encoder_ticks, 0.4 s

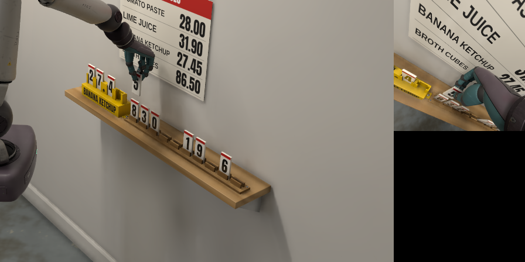R joints -37 14 10 104 -21 26 26, 425 362 1012, 2 0 -100, 81 58 1, 3, tips 15 38 125, 24 56 126, 7 57 125, -10 40 64, -22 39 57. Torso joints 626. Camera 409 -1344 1737, 11 88 -47, 99 -8 8
1627,2211,2161,3227,1811,2347,2342,3,15,38,125,24,56,126,7,57,125,-10,40,64,-22,39,57,626

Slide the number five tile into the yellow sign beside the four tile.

1462,2244,2117,3199,1676,2385,2571,0,16,43,123,24,53,124,7,55,125,-10,40,64,-22,39,57,626
